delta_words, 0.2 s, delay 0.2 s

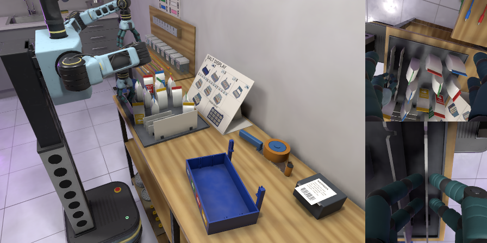R -326 700 1229, 0 100 0, -90 0 -44, 6, tips 19 -11 131, 19 12 131, -19 12 131, -19 -11 131. L -327 457 1487, 0 100 0, 76 0 64, 112, tips 19 66 131, 19 -66 131, -19 -66 131, -19 66 131. Base. Camera 768, -1 57 82, 100 1 0

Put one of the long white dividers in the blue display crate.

R down 4 tipaway 0 close 6t500504500i500493500m500499500r500506500 L right 0i500500500 B500500500
